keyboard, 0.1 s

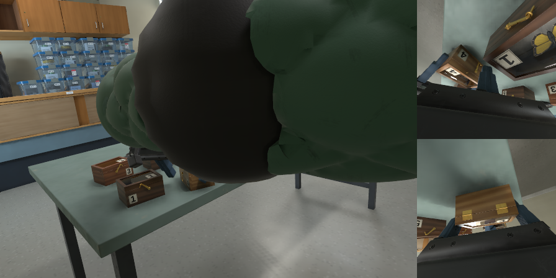R -57 267 709, -60 77 -23, 37 1 -93, 100. L -130 257 693, 30 87 38, -88 10 47, 0. Camera 298, -2 24 97, 100 9 0

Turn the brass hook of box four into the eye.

R> x8
